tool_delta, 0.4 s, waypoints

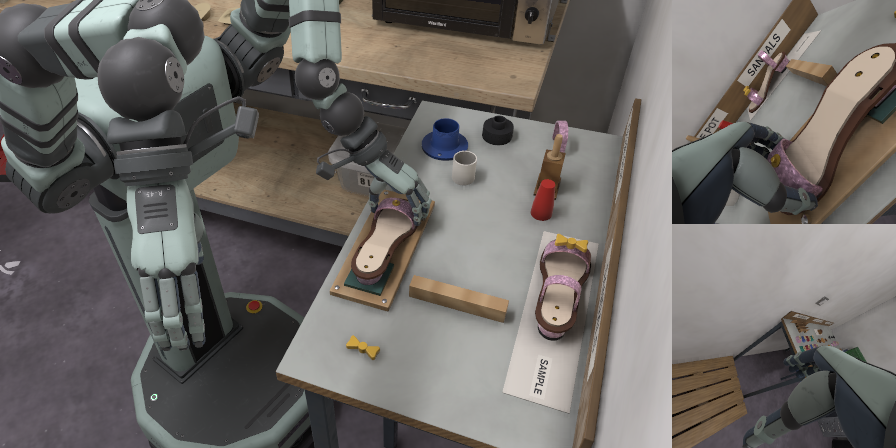R -161 464 377, 0 100 0, 11 0 -99, 81, tips 13 -10 103, 18 89 104, 3 90 105, -11 90 102. L 58 768 788, 0 100 -2, -92 0 38, 66, tips 12 -1 104, 18 -79 105, 3 -80 105, -10 -74 102. Base. Camera 1721, -4 71 71, 100 6 0

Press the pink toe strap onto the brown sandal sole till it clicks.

R502500499500500500500 L499500500500500500503t500501500i500499500m500499500r500498500 B500500500
